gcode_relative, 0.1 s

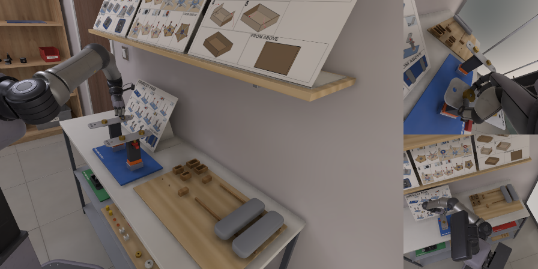R 510 -186 171, 0 0 -100, -88 -47 0, 12, tips 15 22 91, 14 56 92, 5 38 52, -8 36 47. Base. Camera -466 -669 655, 88 9 -47, 13 -99 5

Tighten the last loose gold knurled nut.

G91 G1 X-0.5 Y0.1 Z-0.2 A-0.1 B0.0 C12.2 S16.3
M100 (thumb) 0.0 -2.2 1.0
M100 (index) -0.1 1.7 0.1
